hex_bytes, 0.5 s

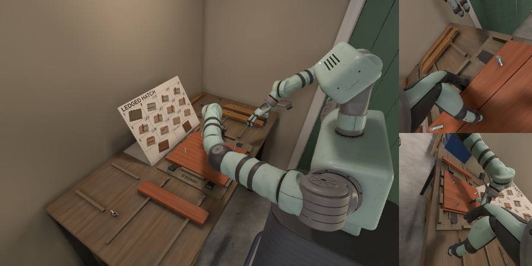R 296 592 856, 0 100 0, -95 0 -31, 64, tips 12 1 104, 18 77 105, 3 78 105. L 101 677 831, -12 97 -19, -52 -23 -82, 63, tips 14 -2 105, 18 -77 105, 3 -77 105. Base. Camera 713, 1 60 80, 100 -1 0

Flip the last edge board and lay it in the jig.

80080080080080080033C8008008008008008008008008008057E180280080080038C800800800800800800800800800800800800
